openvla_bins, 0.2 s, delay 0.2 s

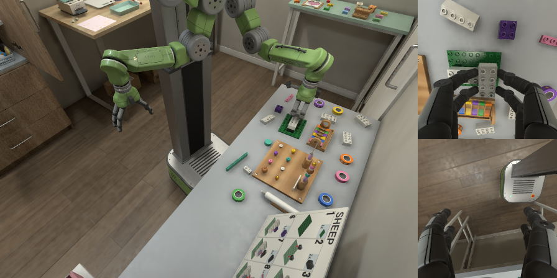R -310 -87 971, 0 65 76, 74 -52 43, 126, tips 18 -74 147, 18 74 147, -18 74 147, -18 -74 147. L 400 -119 1047, 1 64 77, 50 -67 56, 30, tips 18 23 146, 18 -23 146, -18 -23 146, -18 23 146. Base. Camera 786, 0 -65 -76

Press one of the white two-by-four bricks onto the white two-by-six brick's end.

128 128 128 128 128 128 255 128 128 128 128 128 128 128 128 128 128 128 128 128 127 127 128 128 128 147 128 137 129 128 115 128 128 119 129 128 137 129 128 128 128
